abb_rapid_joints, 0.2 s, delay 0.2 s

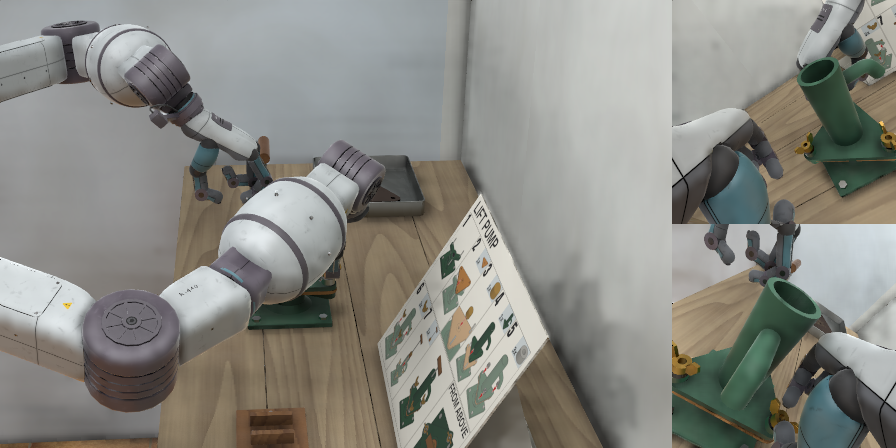R joints 110 25 -67 82 96 -71 -38, 813 60 94, 1 5 -100, 4 100 5, 9, tips 24 35 133, 27 75 136, 9 55 80. L joints 117 63 -73 132 58 -86 69, 653 211 149, 0 0 -100, -100 -4 0, 15, tips 24 -33 133, 26 -83 135, 9 -54 92. Torso joints 283. Base. Camera 671 -1567 944, 8 90 -43, 100 -9 1
T_ROB_R: MoveAbsJ [110.1,25.1,-67.2,81.7,96.2,-70.5,-37.6], vmax, fine, tool0;
T_ROB_R: g_MoveTo 9.3;
T_ROB_R: Set_thumb [24.3,35.5,133.1];
T_ROB_R: Set_index [26.6,75.3,135.6];
T_ROB_R: Set_middle [8.8,55.1,80.3];
T_ROB_L: MoveAbsJ [116.8,62.6,-73.3,132.0,57.8,-86.5,69.3], vmax, fine, tool0;
T_ROB_L: g_MoveTo 14.8;
T_ROB_L: Set_thumb [23.6,-33.1,133.4];
T_ROB_L: Set_index [25.6,-82.6,135.2];
T_ROB_L: Set_middle [8.7,-54.0,92.4];
Set_torso [283.2];
Set_base [0.0,0.0,0.0];

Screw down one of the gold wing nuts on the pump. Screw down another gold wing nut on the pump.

T_ROB_R: MoveAbsJ [112.5,28.6,-66.0,80.7,100.2,-74.7,-41.3], vmax, fine, tool0;
T_ROB_R: g_MoveTo 14.4;
T_ROB_R: Set_thumb [24.1,33.7,133.2];
T_ROB_R: Set_index [25.6,83.3,135.6];
T_ROB_R: Set_middle [8.8,53.7,90.9];
T_ROB_L: g_MoveTo 15.1;
T_ROB_L: Set_thumb [23.7,-32.5,133.1];
T_ROB_L: Set_index [25.8,-81.9,135.2];
T_ROB_L: Set_middle [8.7,-54.3,91.8];
Set_base [0.1,0.1,0.0];
